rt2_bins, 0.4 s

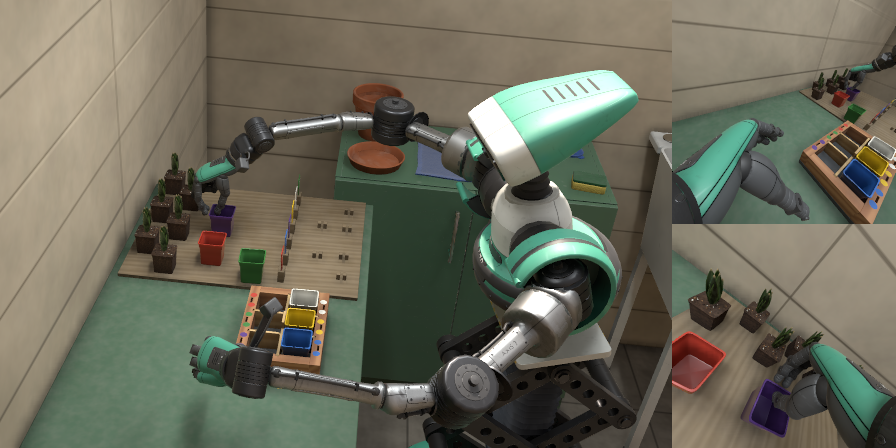R 685 -341 929, 0 0 -100, 98 -19 1, 11, tips 15 32 124, 24 58 126, 6 59 126, -10 40 66, -21 39 59. L 621 251 983, -34 -61 -72, -87 49 0, 96, tips 15 12 123, 21 -106 124, 4 -106 125, -13 -107 122, -28 -104 102. Base. Camera 632 1388 1964, -12 -84 -52, -99 9 7

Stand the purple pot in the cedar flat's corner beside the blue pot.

0 127 128 125 128 128 128 255 128 133 128 128 124 127 128 124 128 128 128 128 128 128 128 128 128 128 128 128 128 0 128 128 128 128 128 128 128 128 128 128 128 128 128 128 128 128 128 128
